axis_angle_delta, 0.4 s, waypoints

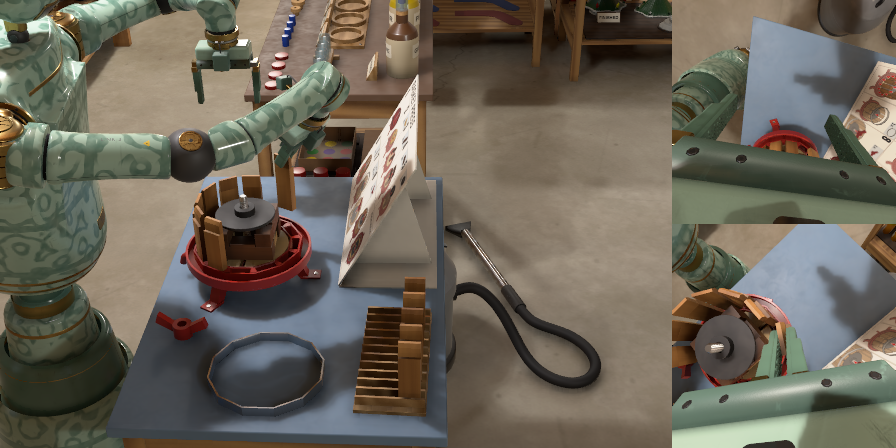R 522 34 1013, -42 31 -85, 60 80 0, 8. L 407 245 1056, 0 0 -100, 99 -11 0, 110. Base. Camera 602 -1648 1915, 1 85 -53, 100 -4 -4

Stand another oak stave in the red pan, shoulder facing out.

right position: -2.0 -1.7 -0.9; rotation: 0.93 0.29 -0.25 0.6; gripper: 0.0
left position: 0.0 -0.2 0.0
base: 0.0 0.0 0.0
